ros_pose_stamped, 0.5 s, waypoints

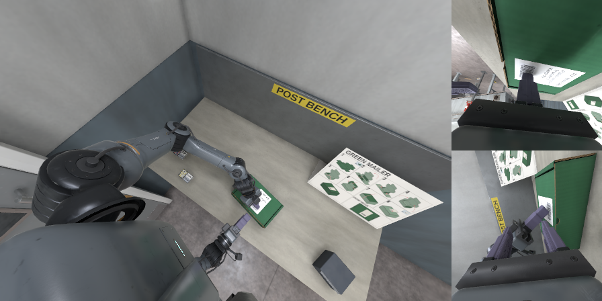R 265 -22 161, 99 4 -14, -14 -1 -99, 60. L 355 -22 99, 3 -58 -82, 100 4 0, 0. Base. Camera 199 45 943, 26 30 -92, 76 -65 0
right_pose: {position: {x: 0.2653, y: -0.0217, z: 0.1607}, orientation: {x: -0.547, y: 0.521, z: -0.455, w: 0.472}}
right_gripper: {position: 0.0602}
left_pose: {position: {x: 0.3555, y: -0.0217, z: 0.0990}, orientation: {x: 0.660, y: 0.688, z: -0.209, w: 0.219}}
left_gripper: {position: 0.0000}
base: {forward: 0.0000, left: 0.0000, turn_left: 0.000}

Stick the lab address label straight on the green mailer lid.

right_pose: {position: {x: 0.2663, y: -0.0578, z: 0.1813}, orientation: {x: -0.546, y: 0.521, z: -0.455, w: 0.472}}
right_gripper: {position: 0.0860}
left_pose: {position: {x: 0.3476, y: 0.0213, z: 0.1545}, orientation: {x: 0.660, y: 0.689, z: -0.209, w: 0.215}}
left_gripper: {position: 0.0400}
base: {forward: 0.0001, left: 0.0000, turn_left: 0.000}
